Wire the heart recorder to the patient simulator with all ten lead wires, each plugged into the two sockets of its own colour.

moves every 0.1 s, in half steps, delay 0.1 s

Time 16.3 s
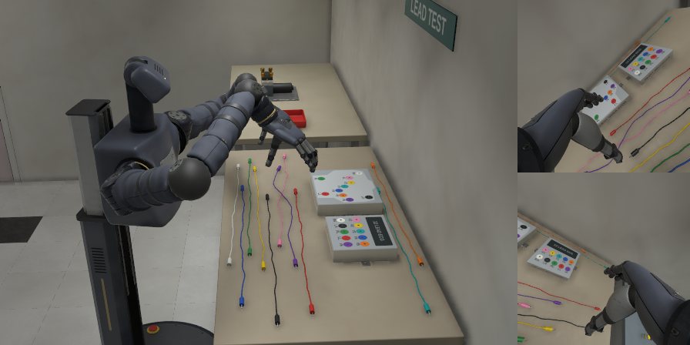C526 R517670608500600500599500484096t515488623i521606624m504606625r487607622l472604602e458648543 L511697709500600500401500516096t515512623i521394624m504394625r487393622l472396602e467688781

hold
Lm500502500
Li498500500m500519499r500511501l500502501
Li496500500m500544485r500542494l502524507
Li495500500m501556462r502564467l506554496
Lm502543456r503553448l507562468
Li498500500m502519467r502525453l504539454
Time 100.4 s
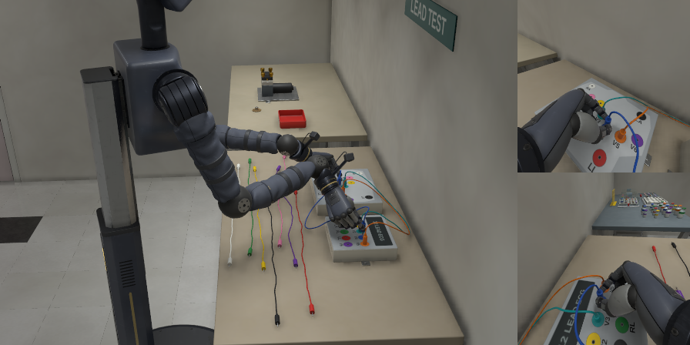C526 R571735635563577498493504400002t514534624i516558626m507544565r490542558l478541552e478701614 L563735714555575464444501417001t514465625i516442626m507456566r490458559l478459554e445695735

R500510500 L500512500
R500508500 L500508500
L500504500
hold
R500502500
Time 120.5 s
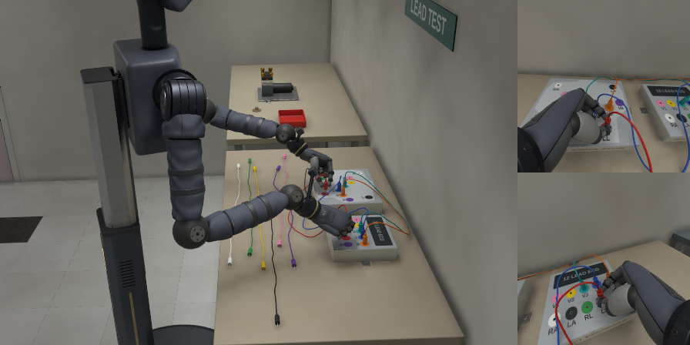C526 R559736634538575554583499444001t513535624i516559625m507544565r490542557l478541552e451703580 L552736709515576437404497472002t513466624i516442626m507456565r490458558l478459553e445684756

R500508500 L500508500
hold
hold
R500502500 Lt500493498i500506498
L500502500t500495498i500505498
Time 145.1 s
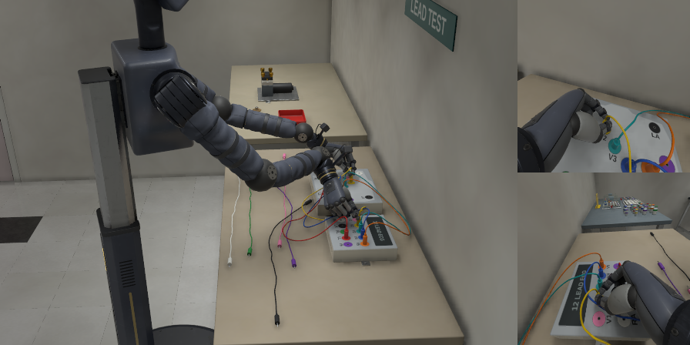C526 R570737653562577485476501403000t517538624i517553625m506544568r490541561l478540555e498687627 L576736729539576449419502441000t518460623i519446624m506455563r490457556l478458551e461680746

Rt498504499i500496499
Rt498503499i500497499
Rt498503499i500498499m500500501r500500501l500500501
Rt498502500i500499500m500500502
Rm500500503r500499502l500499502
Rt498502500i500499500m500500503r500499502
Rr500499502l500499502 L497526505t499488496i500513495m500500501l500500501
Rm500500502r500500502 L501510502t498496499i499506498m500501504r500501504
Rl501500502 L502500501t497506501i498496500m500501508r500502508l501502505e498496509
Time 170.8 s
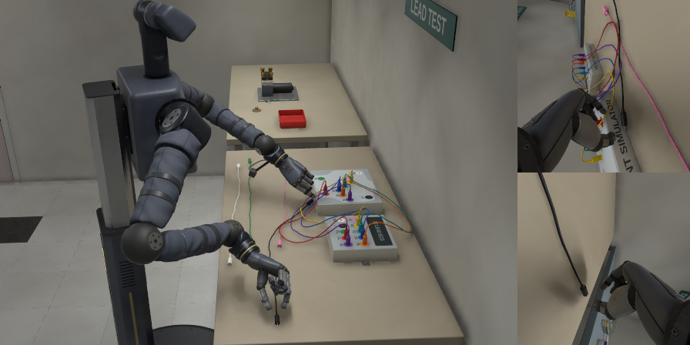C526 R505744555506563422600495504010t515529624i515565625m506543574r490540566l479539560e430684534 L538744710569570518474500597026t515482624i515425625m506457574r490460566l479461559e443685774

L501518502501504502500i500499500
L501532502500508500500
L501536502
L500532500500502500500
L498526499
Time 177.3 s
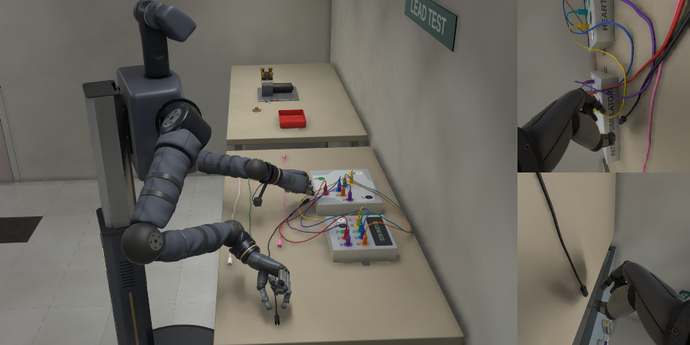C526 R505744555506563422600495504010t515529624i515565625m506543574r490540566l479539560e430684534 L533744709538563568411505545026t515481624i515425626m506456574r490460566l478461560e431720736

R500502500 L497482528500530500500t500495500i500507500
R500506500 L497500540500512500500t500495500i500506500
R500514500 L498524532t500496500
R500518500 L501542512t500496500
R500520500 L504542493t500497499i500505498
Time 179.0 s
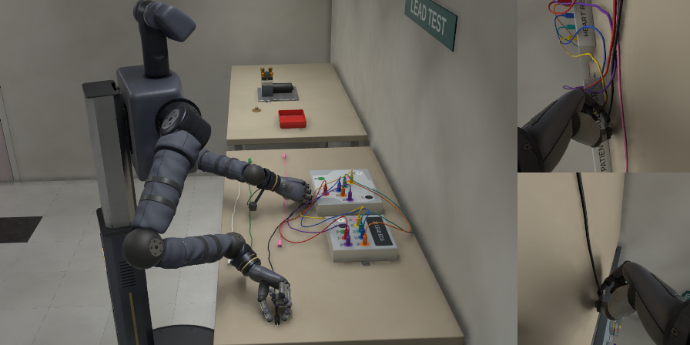C526 R506754555505563422600495503010t513529624i515565625m506543574r490540566l479539560e430689538 L534754711549562561420505560010t513471624i515436626m506456574r490460566l478461560e427718743

Rt502505500i500496500 Lt502495500i501505499
Ri500496500 Lt502499500i501504499
Rt502504500i501495500 Lt502494498i501509497m500500499r500500499l501499499
Ri500497499 Lt502490497i502512496m500500497r500500497l501500497
Rt502507498i501492497m500500498r500500498l500500498 Lt502488497i502513496
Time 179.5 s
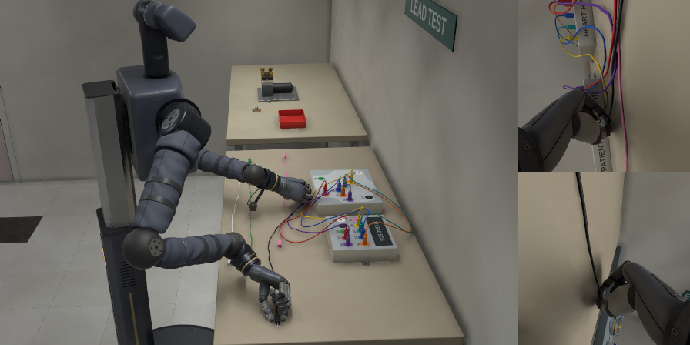C526 R506754555505563422600495503003t513534624i515561626m506543574r490540566l479539560e430689538 L534754711549562561420505560003t514467624i516442626m506456574r490460566l479461559e427718743

Rt503511497i502488496m500500497r500500497l500500497 Lt502489497m500500497r500500497l501500497
Rm500500497l501500497 Lm500500497r500500497l501499497
Rm500500497r500500497l501500497 Li502513496m500500497
Rm500500497r500500497 Lm500500497r500500497l500500498
Rm500500497l500500498 Lt502489497m500500497r500500497l500500498
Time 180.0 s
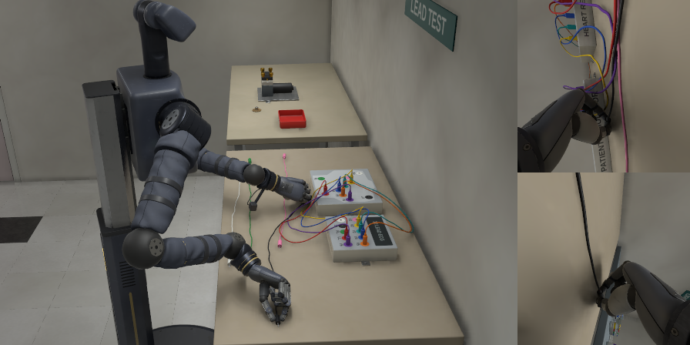C526 R506754555506562422600495503000t514536624i516559625m506544571r490540563l479539557e430689538 L534754711549562561420505560001t514466624i516443626m506456569r490460561l479460555e427718743

Rm500500497r500500497l500500498
R499500502 L498500501t502490497i502512496m500500497r500499498l500499498
R503484510m500500497r500501497l500501498 L498486499t502491498i502510497m500500497e505494511
R512466522 L499466496496500501500t502493498i502508497l500499499
R528450540t501507498i501494498m500500497l500501498 L501448496483494505500t501495499i501506498m501500500r499498500l500499501
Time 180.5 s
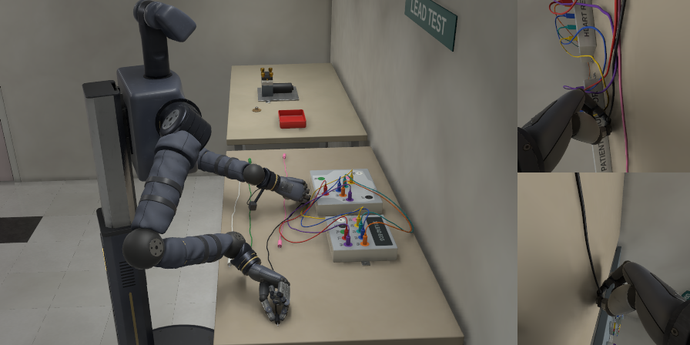C526 R506753556505563422600495503001t514535624i516558625m507544567r490540559l479539554e430689538 L534753711549563561420505560002t514466624i516443626m506456565r490459558l479460552e427718744

R539444558t501504498i501497499m500501498r499501499l500501499e539540520 L503442495467486509500m500500502r499499501l500500502
R550444575m500501500r499501500l500501500e556562536 L507438494455480510500m500500503r500500502
R559444585502500499500m500500501r500501501l500500501e566576556 L509440495447478511500t501493498
R563446590516502500500i500496499m500499502e566574565 L510444497443478512500
R563448590533502499500e564562567 L510448499444478514500
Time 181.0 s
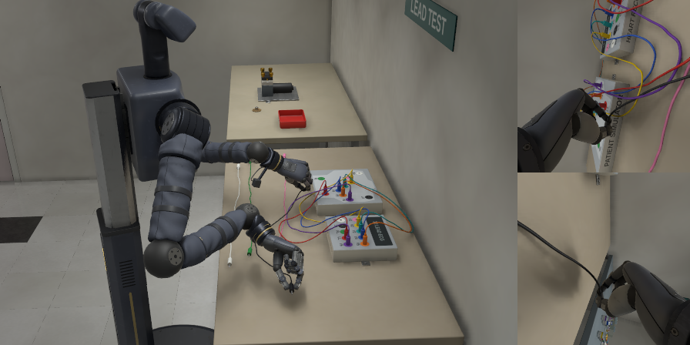C526 R517739572505563423600495503002t515535624i516559625m507545565r490542558l478541553e441702546 L534738709537582543412515545003t514467625i516444626m506456567r490459559l478459554e432716745

R559450592547504497500e559554571 L510452499444478514500
R556452590557504496500 L510456499446478513500
R551458587562504497500 L510462499447478513500
R546462583562504497500t500505499i501495498r500500501l501500501 L510466499451478512500
R540466578562504497500t500504500i501495499 L510470499453480511500
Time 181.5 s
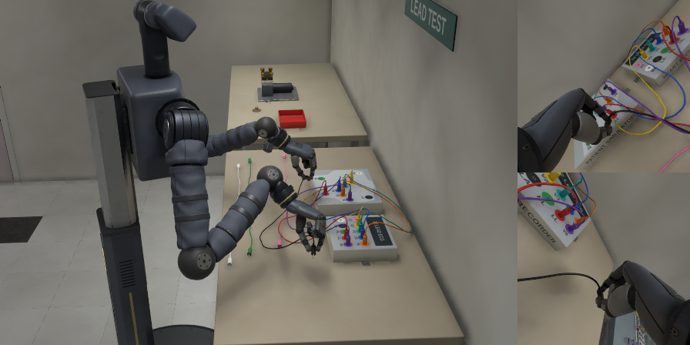C526 R533727598505590456600493497001t515535623i516559625m507544566r490542558l478541553e457717565 L536727707520598501403520517002t514467625i516443626m506456567r490459559l478459554e437716742

R536468577563504497500 L508472500455482510500
R530472577563504497500m500500501 L508474500458482507500
R526476578562506497500t500505498 L508476498458482507500
R520480580562506497500e494516560 L508480498459484509500e507502490
R515480583561506495500e491508527 L508482498461486509500e505496509
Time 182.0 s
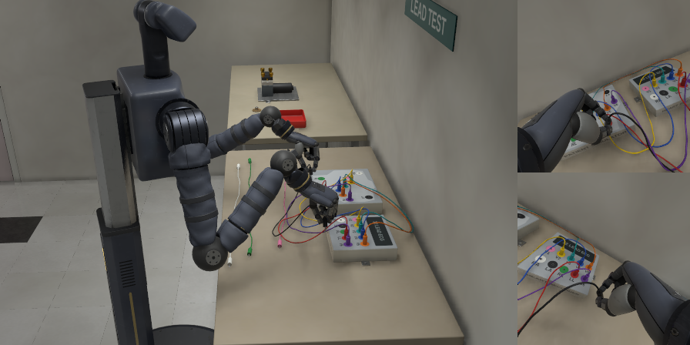C526 R543719621507599512599495489001t514535624i516559626m507544567r490542559l479541554e462723585 L539719705515592464401513492002t514467625i516443626m506456567r490459559l478459554e439717737

R504484582557504496500t501505499e485502498 L508484498467486507500e502496508
R493488579551504498500t502506499i501494498m500501499e479502493 L507486496471488506500
R485492566539504497500t502507498i501493497m500501498r499500499l500500499e477502492 L505490495479492506500
R483496552527502499500t502506498i501494498r499500498l500501498e481500491 L503494495488496503500
R490498530515500500500t501505499i500496499e488500493 L501496498
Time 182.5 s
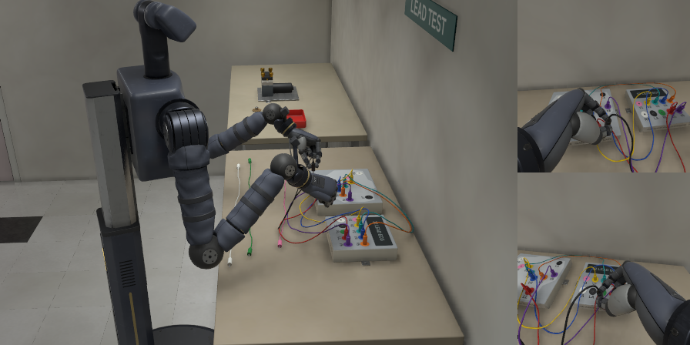C526 R544714644511582557598499483001t514535624i516559625m507544566r490542559l479541554e459725588 L540715703514579440402501479002t514467625i516443626m506456567r490459559l478459554e440717737

Rt501504499l501500500
Rm500500501r500500501l500499501 L500500500
R499500498
hold
R500500500 L504500499500498500500
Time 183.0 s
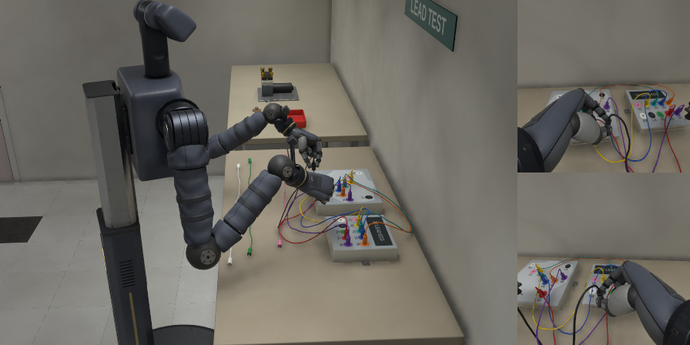C526 R542714648511578562598500483002t514535624i516559626m507545566r490542559l478540553e457725587 L541714703514578439402500478002t514467625i516443626m506456567r490459559l478459554e440717736

R504500501500502500500 L526498495e519486515
R509500502500504500500 L551498490500496500500e539474522
R514500504500506500500e507500504 L578500489498492501500e558462523
R514500504500508500500e512500499 L595502484498490501500e570452522
R516500504502512499500e514500498 L607506483498486501500e581440521
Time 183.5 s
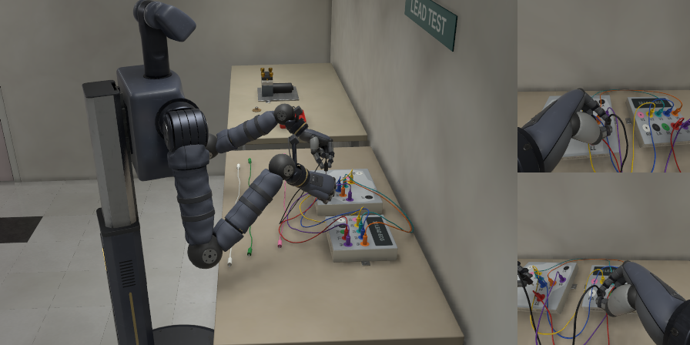C526 R544714649513578561598500479002t514535624i516559626m507545566r490542559l478540553e458725588 L553714700516577439403500474002t514467625i516443626m506456567r490459559l478459554e448712739

R518500503502514499500e512500505 L611512481498482501500e584440502
R518500503500516500500e510502514 L609526482498478501500t501493498i501508497e575454464
R518502505500518500500e512500513 L601542482498478501500t501492498i501509497e566468440
R518504505502522499500e515500508 L577560485498484501500t501491498i501510497m500500499r500499499l500500499
R520506505502526499500e518498505 L549568490498490501500t502487496i502512496m500500498r499499498
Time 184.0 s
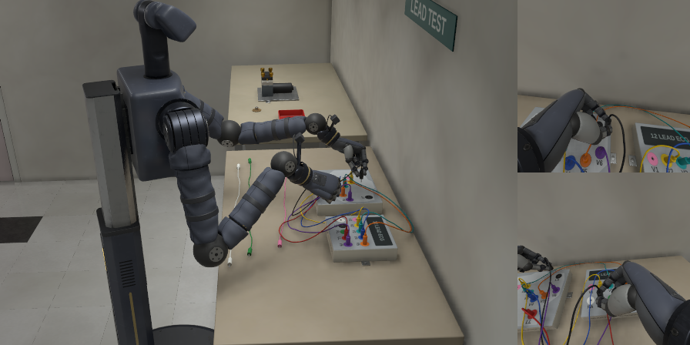C526 R549714650522577560594500465002t514535624i516559626m507545566r490542559l478540553e462725590 L582721696525576440409498459002t514467625i516444626m506456567r490459559l478459554e469698735

R519510507502528499500e517498508 L524564495m500500497l500499498
R519514509502528499500e515498510 L510550497t502489497i502510497m500500497r500499498
R519520507502530499500e516498512 L502538499t501492498i501508498
R516526506502530499500e515498510 L501526502t501494499i501506498m500500501r500500501l501500501
R514530504500524500500e514498504 L501514512m500500502r500501502l501501502
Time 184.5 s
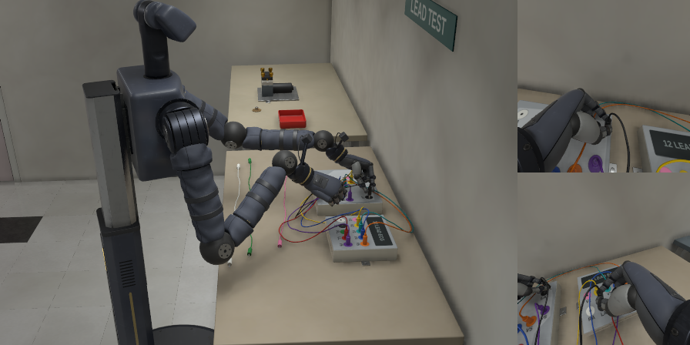C526 R555718651538576553581500442002t514535624i516559626m507545566r490542559l478540553e466724592 L587735695526576441410497457002t514467625i516444626m507456564r490457557l478458552e473697728

R511534503500518500500e504500505 L502504522t501494499m500500503r500501503
R509538504501512502500e491502507 L504498530t501495499i501505499m500501503l500501502
R505540505501508502500e487502506 L502500531i500504499m500501503r500501502l500501502
R502534501500504500500e488502501 L504500530t501496499m500500503r500501502l500501502
R502530499 L503500526m500500503r500501502
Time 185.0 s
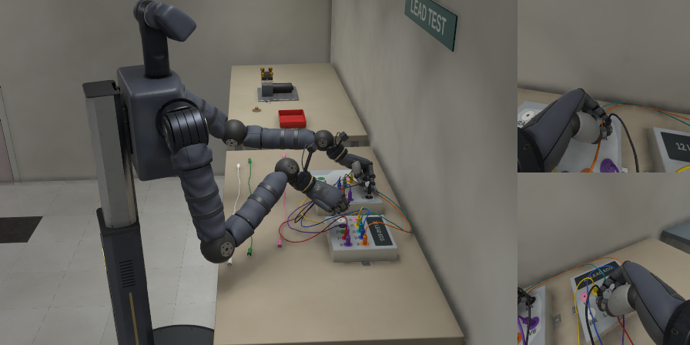C526 R558728652544576548573501431002t514535624i516559626m507545566r490542559l478540553e467724594 L588736701526576441410497457002t514467625i516443626m507457568r490459561l478460555e473696729

R502526499 L500498506t501495499r500500502l501500502
R500524500 L496500487m500500502r500500502
R500522500 L498500484t501495499
R499520498 L498502494l500500501
R499516498 L500504500m500500501r500500501
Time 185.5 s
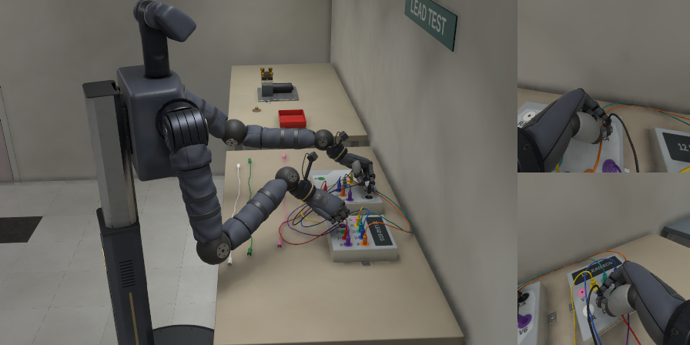C526 R559735652544576548573501431002t514535624i516559626m507545566r490542559l478540553e464725593 L588736701526576441410497456003t514467625i516443626m507456571r490459563l479460557e473696730

R500512500 L500506500
R500510500 L500508500
R500508500 L500508500
Lt501496499
hold
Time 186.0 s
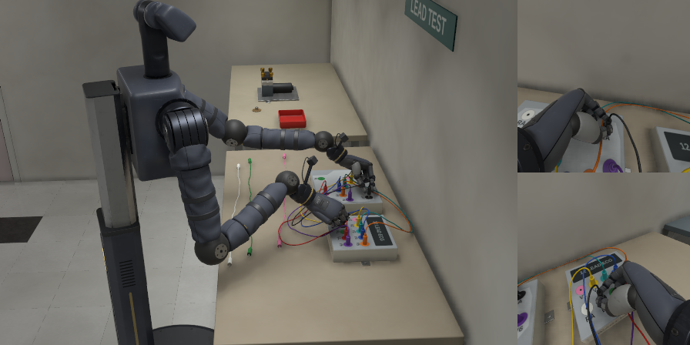C526 R559737652544576548573501431001t514535624i516559626m507545566r490542559l478540553e463725593 L588738701526576441410497456003t515467625i516444626m507456572r490459564l479460558e473696729

R500502500
hold
R500502500t501506498i501493498m500499501 L500504500t501494499i501505499
R500504500t502509498i502490497m500500499r500500499 L500506500t501489497i502510497m500500499r500500499l500500499
R500508500t501507498i501492497l501501499 L500508500t501485495i502514495m500500497r500500497l500500498
